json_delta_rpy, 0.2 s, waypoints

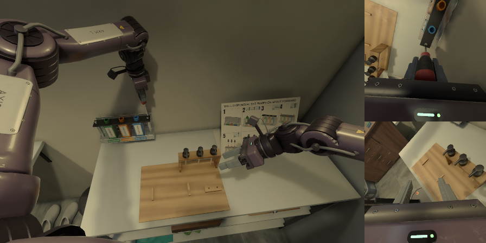R 448 -36 308, -16 73 -67, 91 -15 -38, 56. L 641 351 348, 7 3 -100, 77 63 7, 29. Base. Head 16 47. Camera 135 23 810, 65 19 -73, 28 -96 0

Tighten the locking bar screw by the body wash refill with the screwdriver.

{"right": {"position": {"x": 0.2, "y": -0.4, "z": -0.5}, "rotation": {"roll": 0.1, "pitch": -0.1, "yaw": -0.1}}, "left": {"position": {"x": -0.3, "y": 0.3, "z": -0.1}, "rotation": {"roll": -2.2, "pitch": -0.3, "yaw": 28.4}, "grip": 0.00}, "base": {"forward": -0.5, "left": 0.2, "turn_left": 0.0}, "head": {"pan": -0.2, "tilt": 0.0}}
